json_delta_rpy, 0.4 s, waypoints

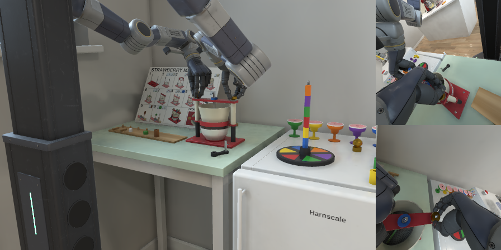R 571 -129 1036, 1 0 -100, 84 -55 1, 16, tips 12 30 124, 25 61 125, 7 61 125, -10 43 56, -22 42 51. L 565 24 1034, -2 -1 -100, 56 83 -1, 0, tips 29 -50 119, 23 -55 125, 7 -57 124, -10 -43 56, -22 -42 51. Base. Camera -563 -655 1218, 82 53 -23, 53 -85 -3

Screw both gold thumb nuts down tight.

{"right": {"position": {"x": 0.5, "y": 3.4, "z": 1.1}, "rotation": {"roll": 0.0, "pitch": 0.3, "yaw": 0.0}, "grip": 0.02, "thumb": {"thumb_x": 13.2, "thumb_y": 35.9, "thumb_z": -16.0}, "index": {"index_x": -4.7, "index_y": -19.0, "index_z": -8.0}, "middle": {"middle_x": -1.8, "middle_y": -18.8, "middle_z": -9.5}, "ring": {"ring_x": -0.1, "ring_y": 0.3, "ring_z": -0.2}, "little": {"little_x": 0.4, "little_y": 0.0, "little_z": 0.0}}, "left": {"position": {"x": 5.2, "y": 3.1, "z": 1.7}, "rotation": {"roll": 0.3, "pitch": -0.7, "yaw": 0.8}, "grip": 0.36, "thumb": {"thumb_x": -10.7, "thumb_y": 29.3, "thumb_z": 5.7}, "index": {"index_x": 0.3, "index_y": -16.0, "index_z": 0.7}, "middle": {"middle_x": -0.3, "middle_y": -14.7, "middle_z": 0.7}, "ring": {"ring_x": 0.0, "ring_y": 3.1, "ring_z": 9.7}, "little": {"little_x": 1.2, "little_y": 2.3, "little_z": 7.6}}}
